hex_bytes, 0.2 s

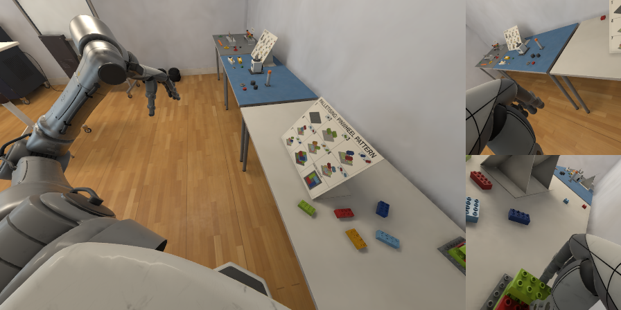R 812 592 120, 0 100 1, -31 -1 95, 14, tips 15 30 134, 17 70 135, 7 48 68, -12 47 60. L -241 299 509, 0 100 0, -40 0 -91, 104, tips 9 10 133, 25 -112 135, 7 -113 135, -11 -113 131. Base. Camera 665, 0 75 67, 100 0 0

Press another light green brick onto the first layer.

7FF7FF872800800800FFA8008008008047F4800800800800800800800800800800800800800000800800800800800800800800800800800800800800800
